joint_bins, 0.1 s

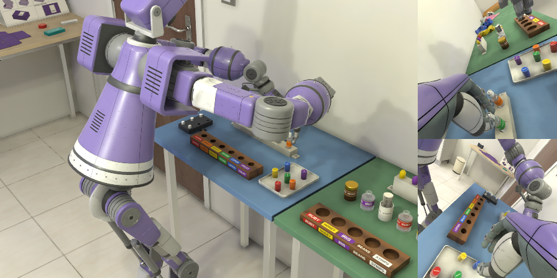R joints 91 86 -81 108 121 -66 -72, 363 -314 994, 0 0 -100, 10 100 0, 26, tips 15 26 124, 23 67 125, 6 67 125, -10 40 66. L joints 89 10 -87 75 74 -47 -6, 502 -140 907, 1 -1 -100, -33 94 -2, 3, tips 14 -36 124, 23 -56 125, 6 -53 123, -10 -43 56. Torso joints 478. Base. Camera -742 -1316 1868, 53 68 -51, 78 -63 -3

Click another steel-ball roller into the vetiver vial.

128 128 128 128 128 128 128 68 128 128 128 128 128 128 128 128 128 128 128 128 130 128 129 129 129 126 129 0 128 128 128 128 128 128 128 128 128 128 128 128 128 128 128 128
